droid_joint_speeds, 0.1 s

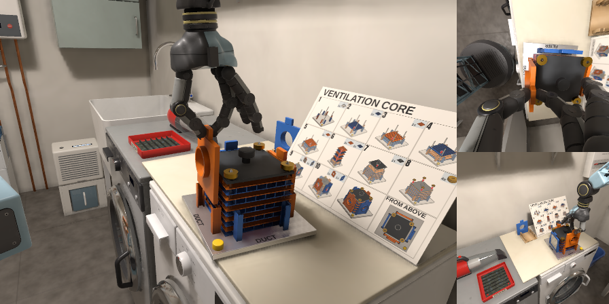R joints 14 4 -2 132 -1 40 13, 497 -122 237, 7 -3 -100, 89 -46 8, 3, tips 0 -14 175, 30 100 175, 0 12 177, -30 95 176. Torso joints 530. Base. Camera 91 -519 402, 71 60 -36, 65 -76 3

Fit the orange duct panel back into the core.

[0.00, 0.03, 0.00, 0.02, 0.00, -0.05, 0.00, 1.00, 0.000, 0.000, 0.000, 0.000, 0.000, 0.000, 0.000, 0.000, 0.000, 0.000, 0.000, 0.000, 0.000, 0.000, 0.000, 0.00]
